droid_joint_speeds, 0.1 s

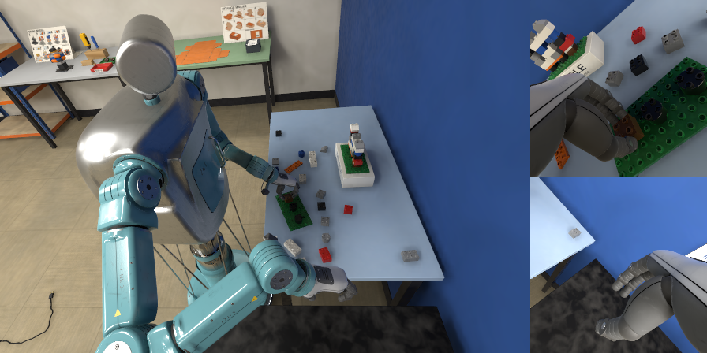R joints 24 67 -14 119 59 -73 25, 453 -360 289, 0 0 -100, 99 15 0, 48, tips 15 15 125, 21 78 125, 4 78 125. L joints 1 18 -41 113 -22 -82 64, 357 144 43, 0 0 -100, -94 -34 0, 26, tips 15 -24 124, 21 -65 125, 4 -66 125. Torso joints 396. Base. Camera 402 -613 926, -12 70 -70, 99 6 -11

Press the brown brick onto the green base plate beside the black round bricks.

[0.00, 0.00, 0.00, 0.01, 0.00, 0.00, 0.00, 0.50, 0.000, 0.000, 0.000, 0.000, 0.000, 0.000, 0.000, 0.000, 0.000, -0.01, 0.00, 0.00, -0.01, 0.00, 0.02, 0.01, 0.88, 0.000, 0.000, 0.000, 0.000, 0.000, 0.000, 0.000, 0.000, 0.000, 0.000, 0.000, 0.000, 0.00]
